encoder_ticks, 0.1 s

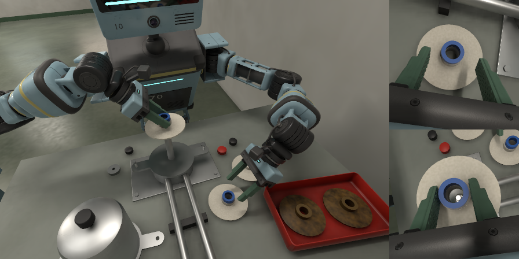R joints 134 40 -72 113 -67 69 -9, 452 -35 231, 5 64 -76, 100 -7 0, 39. L joints 119 36 -79 75 -64 71 -55, 631 123 72, 1 -65 -76, -100 -1 0, 62. Torso joints 291. Base. Camera 908 -59 571, -73 18 -65, 28 96 -5
3578,2501,1224,3334,1289,2832,1951,39,3398,2455,1146,2896,1317,2856,1420,62,291,0,0,2048

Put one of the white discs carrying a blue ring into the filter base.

3565,2506,1218,3345,1276,2821,1949,29,3385,2445,1142,2893,1308,2841,1419,62,291,0,0,2048
